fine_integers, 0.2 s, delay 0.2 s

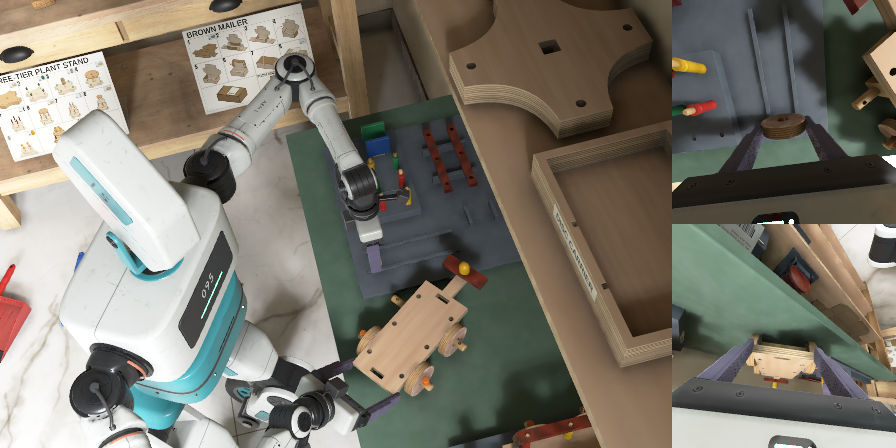R 420 21 56, 32 69 -65, -91 43 0, 110. L 333 325 46, 1 0 -100, 49 -87 0, 74. Base. Camera 735 -601 1587, -27 52 -81, 95 30 -12
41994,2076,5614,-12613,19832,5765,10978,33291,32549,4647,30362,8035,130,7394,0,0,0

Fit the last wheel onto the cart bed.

41975,2023,5123,-12697,19979,5672,9973,33333,32450,6044,30479,7927,114,6274,-9,6,0
